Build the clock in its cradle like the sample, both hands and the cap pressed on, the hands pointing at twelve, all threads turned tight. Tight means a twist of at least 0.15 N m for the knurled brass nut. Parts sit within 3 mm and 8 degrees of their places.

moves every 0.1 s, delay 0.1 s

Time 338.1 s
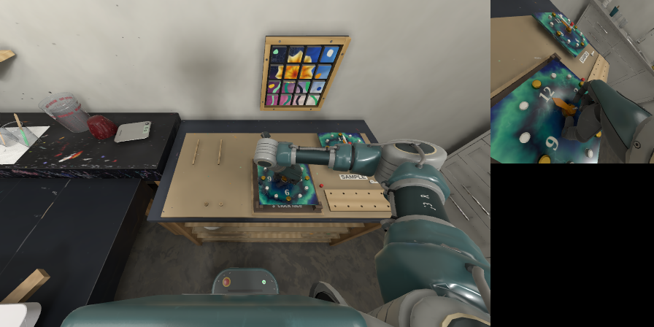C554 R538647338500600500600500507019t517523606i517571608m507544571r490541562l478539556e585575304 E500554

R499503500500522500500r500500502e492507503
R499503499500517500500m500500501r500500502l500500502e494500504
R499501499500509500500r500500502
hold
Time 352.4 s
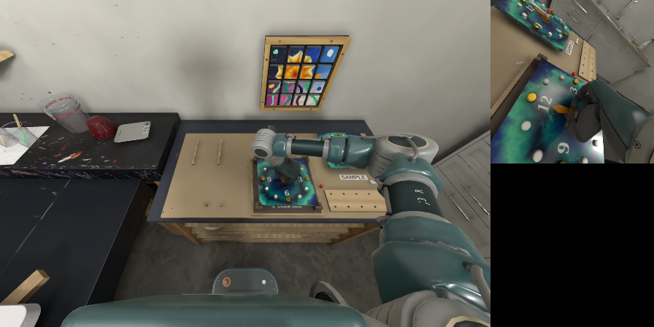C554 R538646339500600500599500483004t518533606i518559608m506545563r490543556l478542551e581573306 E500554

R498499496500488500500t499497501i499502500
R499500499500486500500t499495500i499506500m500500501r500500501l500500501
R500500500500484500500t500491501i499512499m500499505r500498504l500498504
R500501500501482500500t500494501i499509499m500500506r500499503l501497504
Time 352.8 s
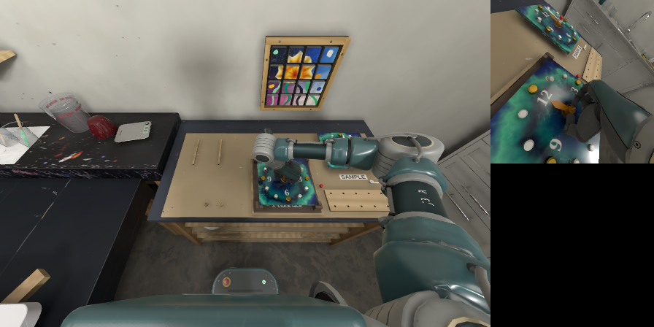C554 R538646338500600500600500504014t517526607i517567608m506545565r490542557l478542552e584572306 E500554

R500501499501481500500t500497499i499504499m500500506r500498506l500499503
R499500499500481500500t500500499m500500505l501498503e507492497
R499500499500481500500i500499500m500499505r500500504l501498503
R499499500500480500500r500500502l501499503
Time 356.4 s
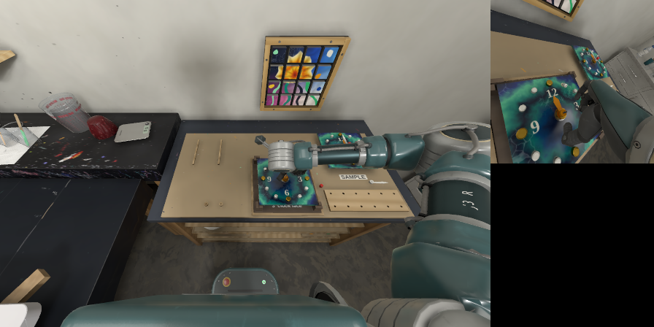C554 R538636338500600500577500564035t515513611i515582612m506544574r490540566l479539559e594561300 E500554

Rt502487512i503515512m499514535
Rt500480511i506520510m499537546
Rt500481505i506513505m501557535
Rt501490501m501542514
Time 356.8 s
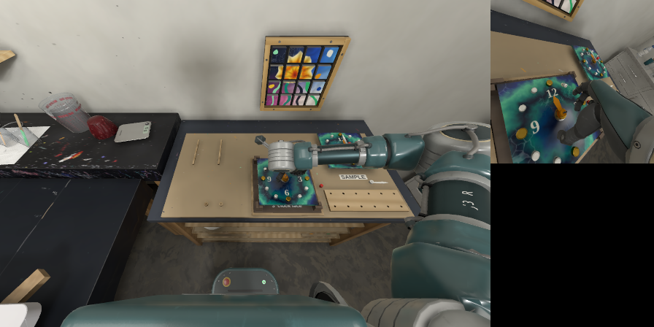C554 R538636338500600500577500564075t516495624i519602625m505568619r490540566l479539559e594561300 E500554

Rt499495499i503502499m501526501
Ri502503499m501511499
hold
Rm500502500
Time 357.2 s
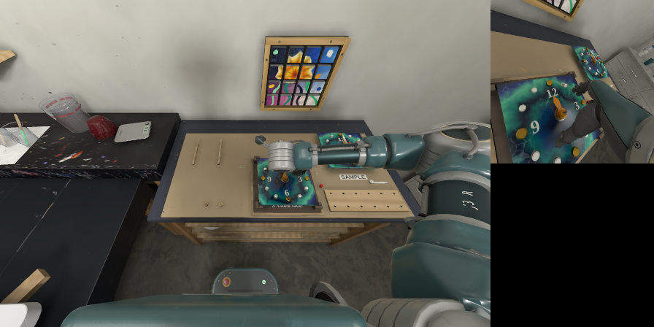C554 R538636338500600500577500564096t515488623i523606624m506605625r490540566l479539559e594561300 E500554

R500499500501498500500t500506501i500490501m500493500
R501498502501494500500t500511501i500484501m500488500
R502496505500490500500t500512501i500486500m500488500
R503496506500488500500t500513500i500489500m500488500
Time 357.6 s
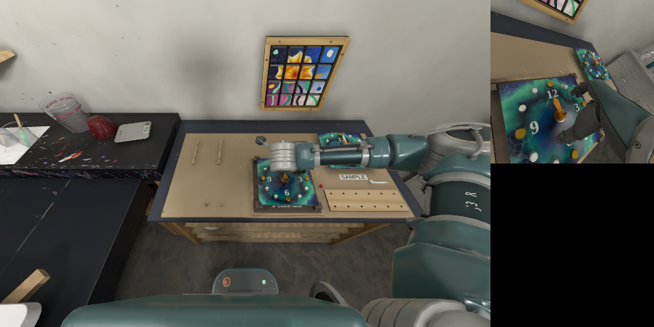C554 R539636339500600500573500568083t515496624i523593625m506597625r490540566l479539559e595560299 E500554

R504495508500487500500t500513500i500487500m500488500
R504495508500485500500t500513500i500487500m500488500e512489489
R505495509501484500500t500512500i500488500m500488500
R505497509501483500500t500511500i500489500m500488500
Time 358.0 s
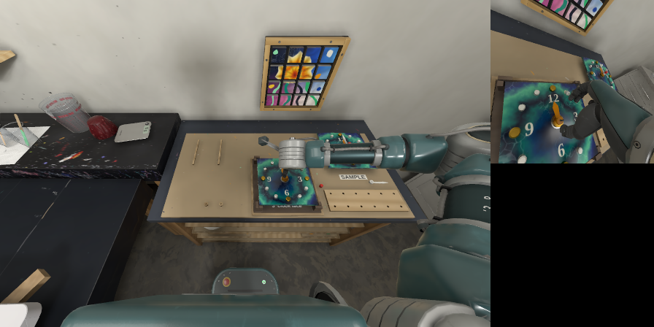C554 R541634344500600500556500583049t515514624i523575625m506580625r490540566l479539559e600556294 E500554

R505499509500483500500t500510500i500496500m500489500
R505501509500484500500t500508500i500496500m500495500
R505502510501484500500t500503500m500496500
R505503509501483500500t500499500i501500500m500499500
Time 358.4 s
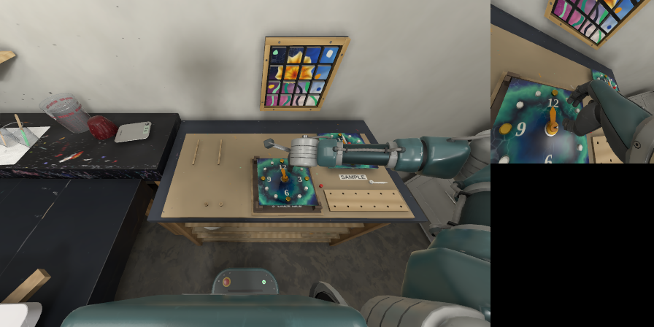C554 R543635347500600500538500593031t515524624i523569625m506570625r490540566l479539559e604556290 E500554

R505503509501483500500t501505499i500497499m500496499r500500499
R505503509501484500500t500502500i500499500m500499500r500499500
R505503509500484500500t500504500i500498500m500498500r500499500e507497491
R505503509500484500500t500499500i500501500m500501500r500500501e506496493
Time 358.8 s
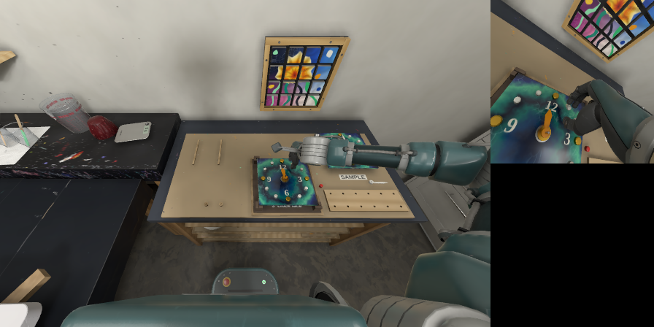C554 R546636352501600500512500599026t515526624i524567625m506567625r490540566l479539559e608555285 E500554

R504503509500485501500t500499500i500501500m500501500e505497494
R504503507501486501500
R504503506501488500500
R503502505500490500500
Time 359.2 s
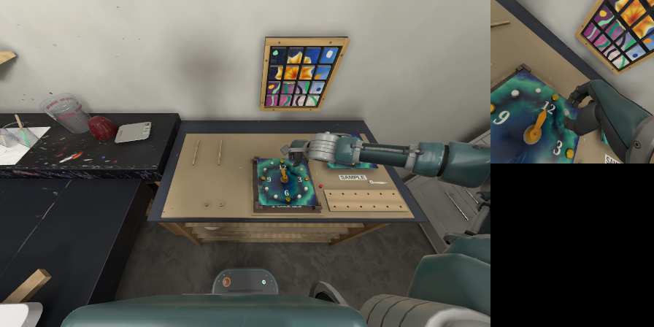C554 R548638355500600500491500600027t515526624i524568625m506568625r490540566l479539559e609555282 E500554

R501501504500493500500
R501501503500495500500
R500501501500496500500
hold
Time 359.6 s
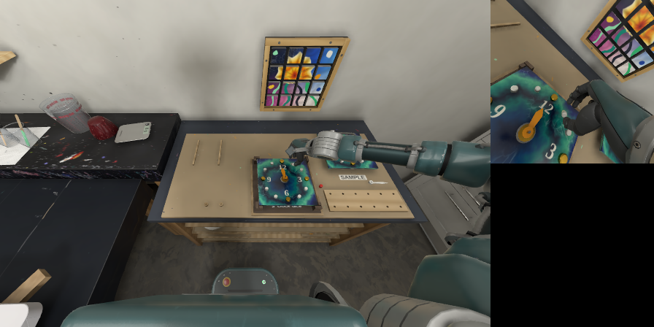C554 R549639357500600500484500599027t515526624i524568625m506568625r490540566l479539559e609554282 E500554

R499499499
hold
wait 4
R500504498500505500500
R500509498500509500500
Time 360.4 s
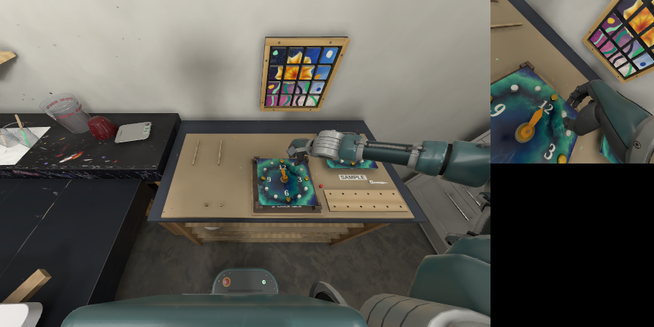C554 R549639357500600500483500599027t515526624i524568625m506568625r490540566l479539559e609554282 E500554

R499513498500507500500
R499512499
R499511499e498504503
R500508499e498501503
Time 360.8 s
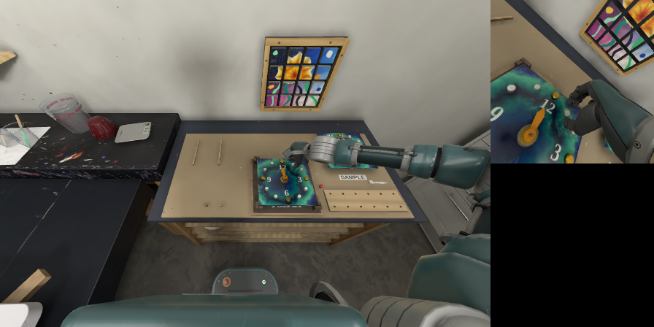C554 R549644357500600500491500600027t515526624i524568625m506568625r490540566l479539559e608557284 E500554

hold
R499500499
hold
hold
hold
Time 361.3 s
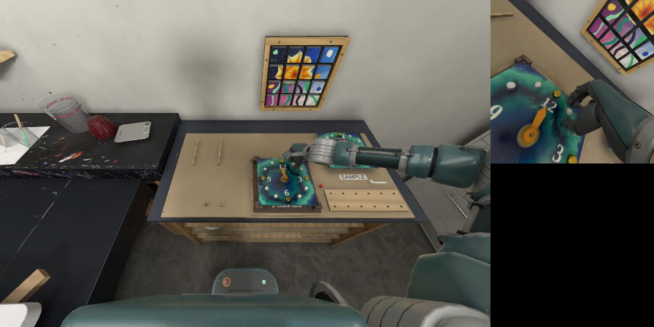C554 R549645357500600500491500600027t515526624i524568625m506568625r490540566l479539559e608557284 E500554

Rt500504500i500496500m500496500
hold
Rt500504500i500496500m500495500
Rt500504500i500496500m500496500
Rt500499500i500501500m499500500
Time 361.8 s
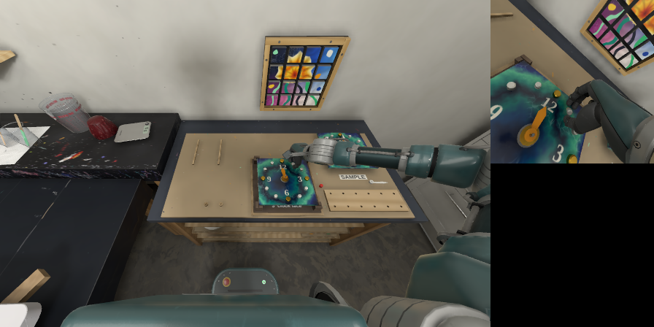C554 R549645357500600500491500600017t515530624i524563625m506563625r490540566l479539559e608557284 E500554

Rt500504499i500498499m500498499r500500498l500500499
Rt500501500i500498500m500499500r500500499l500500501
Ri500499500m500499500l500500501
Rt500505499i500498500m500498500r500500498l500500499
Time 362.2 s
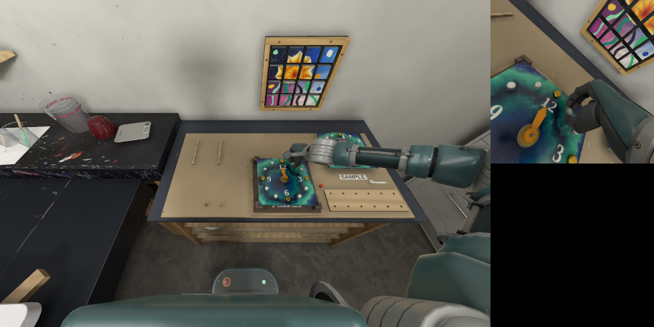C554 R549645357500600500491500600014t515532624i524561625m506562625r490540565l478539559e608557284 E500554

Rt500506498m500497499r500500497l501500497
R499499500r500500497
Rt500504499i499498499r500500497l501501497
Rt500503500r500500497
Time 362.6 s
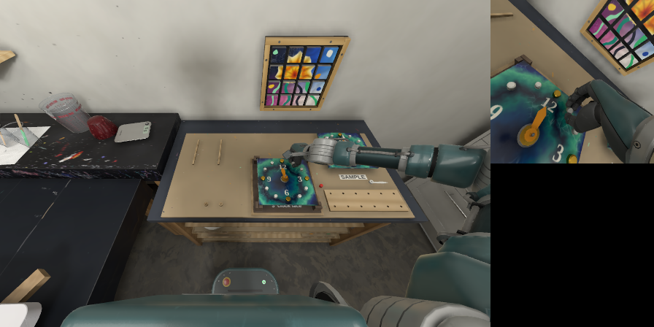C554 R549645357500600500491500600010t515535623i523560625m506560625r490540562l479540556e608557285 E500554

R498500501i500499500r500500497l500500498
Rt500502500i500500501r500501498l500500498
R499499501l500501498
Rt500502499i500501500r499502500l500501499
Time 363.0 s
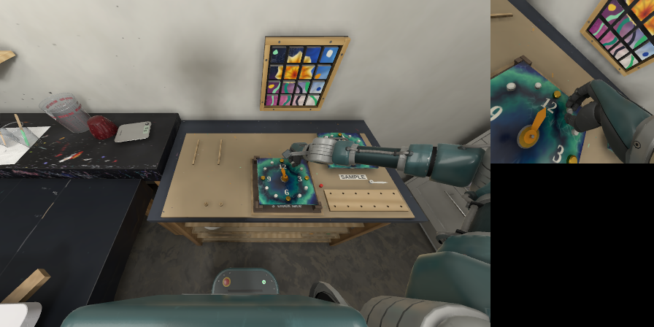C554 R549645358500600500491500600010t515534624i523559625m506559624r490541559l479540554e608557285 E500554

R499499501m500500501
Rt500501500r500500501l500499501
Rt500502500
Rt500504499i500499500m500499499
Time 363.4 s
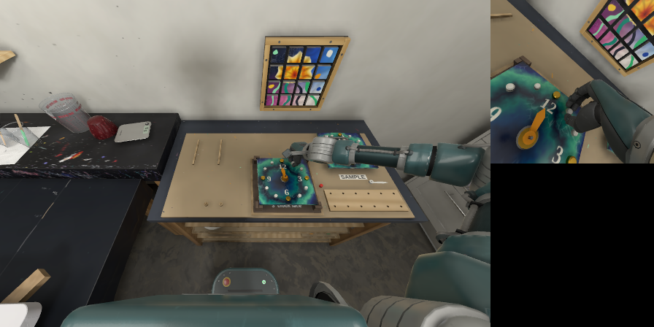C554 R549645358500600500491500600011t515533624i523560625m506560625r490541560l478540554e607557285 E500554

Rm500498499
Rt500502499
Rr500500501l501500501
Rt500499500m500500501
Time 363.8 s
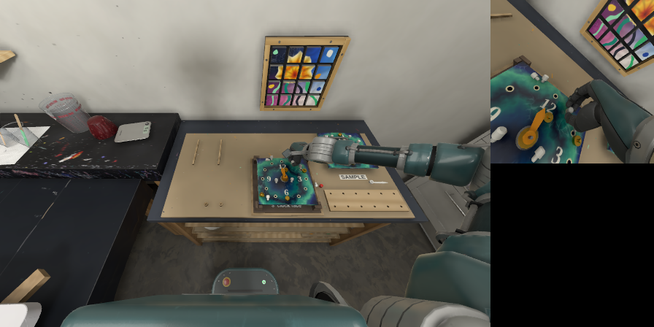C554 R549645358500600500491500600008t515536623i523559625m506559625r490541560l478540554e607557285 E500554

Rr500500502l500500501
R499500499500501500500m500500499l500500501
Rm500501499
Rt500500501i500501501
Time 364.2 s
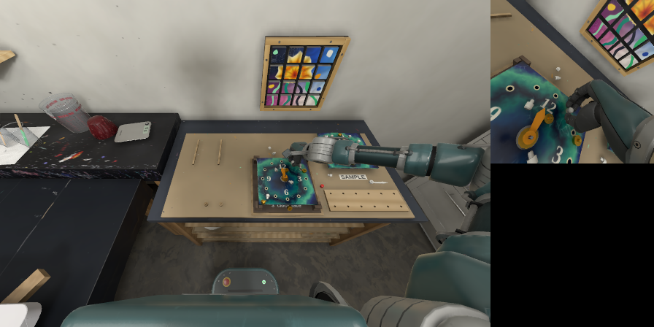C554 R549645358500600500491500600009t515535623i523559625m506559624r490541562l479540556e607557285 E500554

Rt500501500i501500500
Rt500502500i500499500m500499500
Rt500498501i500501500m500501501r500500502l500500503
hold
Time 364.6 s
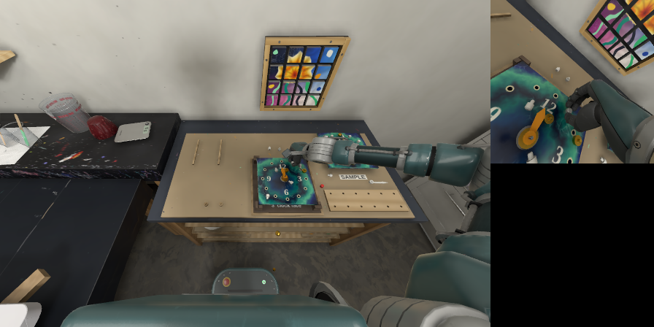C554 R549645358500600500491500600009t515535624i524559625m506560625r490541562l479540556e607557285 E500554

Rr500500502l500500502
Rt500499500r500500502l500500501
hold
Rr500499501
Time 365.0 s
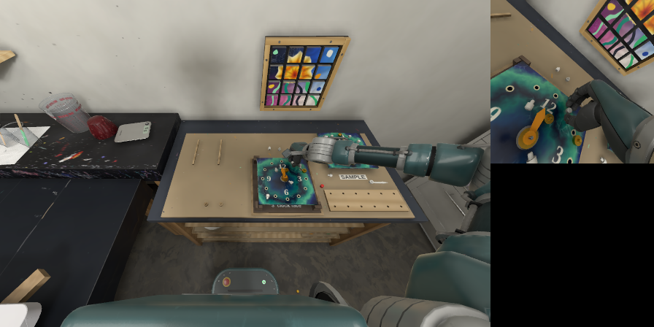C554 R549645358500600500491500600013t515533625i524561625m506561625r490541565l478540559e607557285 E500554

Rr500499501l501499501
R499499499
hold
hold
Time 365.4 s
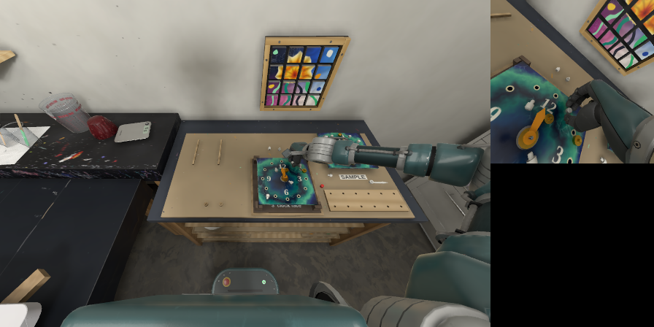C554 R549645358500600500491500600013t515533624i524561625m506561625r490540566l479539560e607557285 E500554

hold
hold
hold
hold
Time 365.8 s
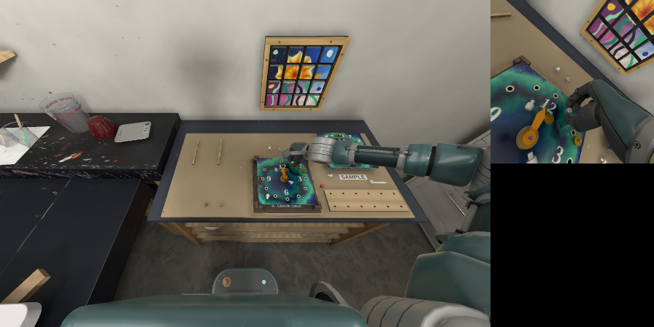C554 R549645358500600500491500600013t515533624i524561625m506561625r490540566l479539560e607557285 E500554

hold
hold
hold
hold
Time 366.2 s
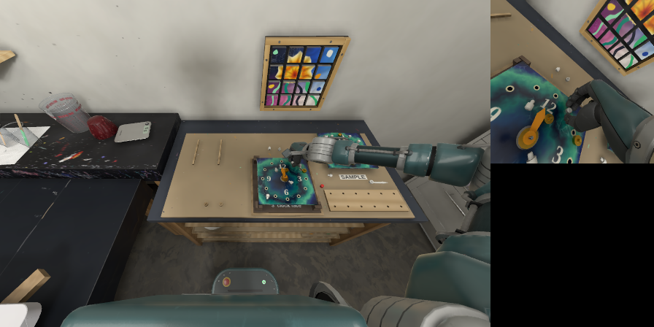C554 R549645358500600500491500600013t515533624i524561625m506561625r490540566l479539560e607557285 E500554

hold
hold
hold
hold
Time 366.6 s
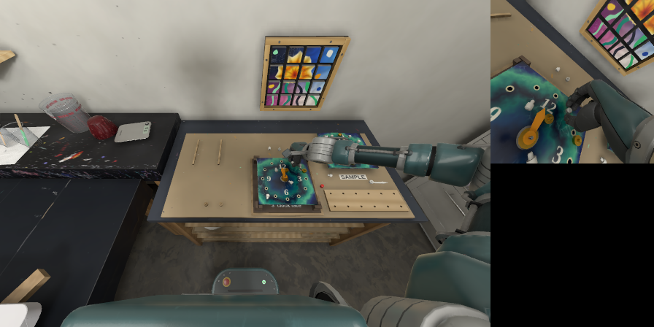C554 R549645358500600500491500600013t515533624i524561625m506561625r490540566l479539560e607557285 E500554

hold
hold
hold
hold
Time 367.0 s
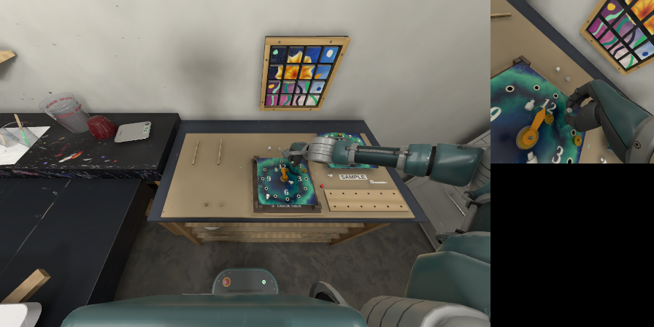C554 R549645358500600500491500600013t515533624i524561625m506561625r490540566l479539560e607557285 E500554

hold
hold
hold
hold
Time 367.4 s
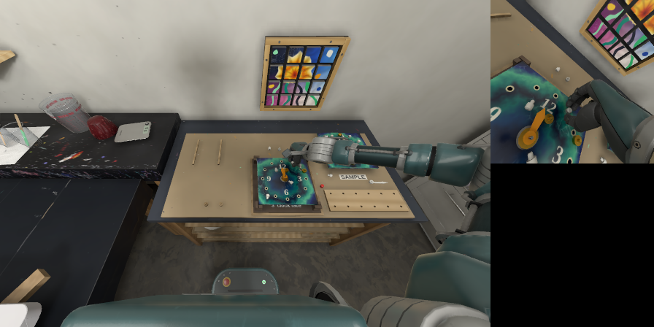C554 R549645358500600500491500600013t515533624i524561625m506561625r490540566l479539560e607557285 E500554

hold
hold
hold
hold
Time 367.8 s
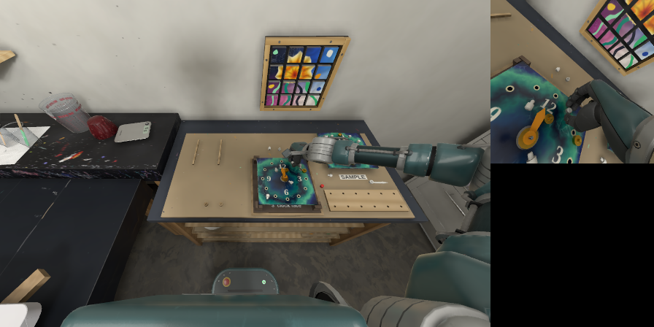C554 R549645358500600500491500600013t515533624i524561625m506561625r490540566l479539560e607557285 E500554

hold
hold
hold
hold
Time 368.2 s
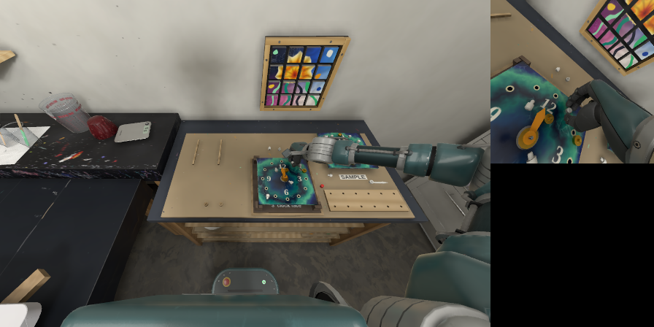C554 R549645358500600500491500600013t515533624i524561625m506561625r490540566l479539560e607557285 E500554

hold
hold
hold
hold
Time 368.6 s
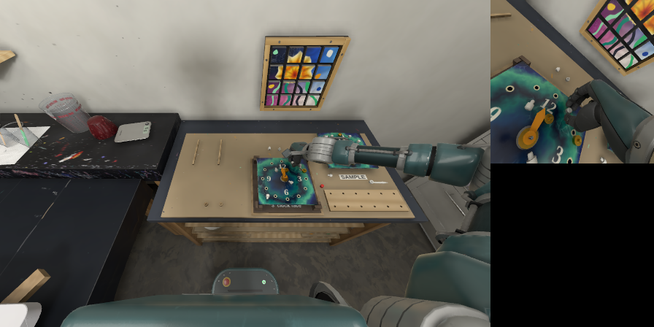C554 R549645358500600500491500600013t515533624i524561625m506561625r490540566l479539560e607557285 E500554

hold
hold
hold
hold
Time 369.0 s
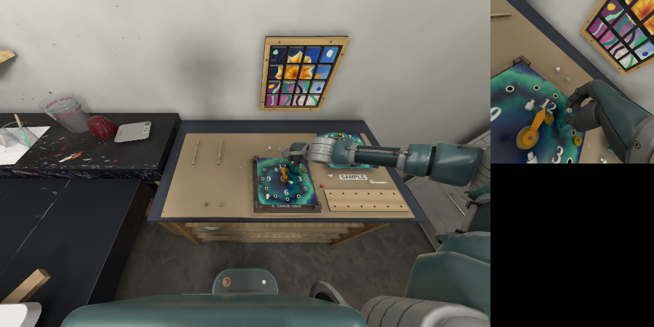C554 R549645358500600500491500600013t515533624i524561625m506561625r490540566l479539560e607557285 E500554

hold
hold
hold
hold
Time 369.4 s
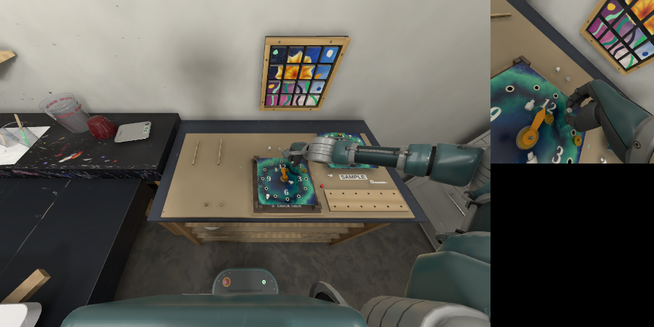C554 R549645358500600500491500600013t515533624i524561625m506561625r490540566l479539560e607557285 E500554

hold
hold
hold
hold
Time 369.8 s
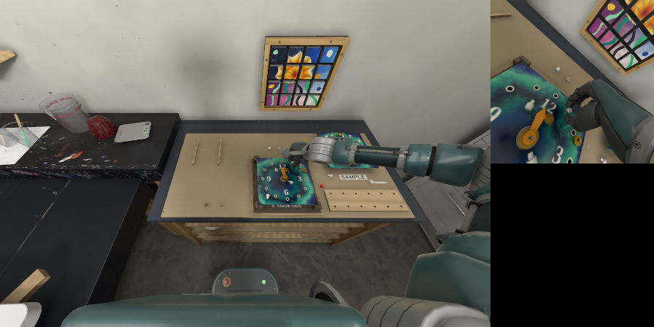C554 R549645358500600500491500600013t515533624i524561625m506561625r490540566l479539560e607557285 E500554

hold
Rt500496500i500504500m500504500
Rt500494500i500507500m500507500
hold
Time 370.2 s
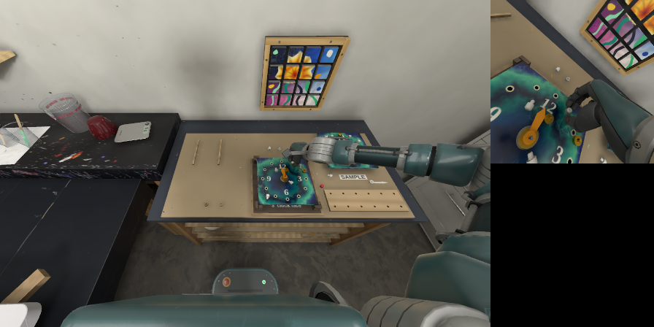C554 R549645358500600500491500600020t515529624i524564625m506564625r490540566l479539560e607557285 E500554

Ri500503500
hold
hold
hold
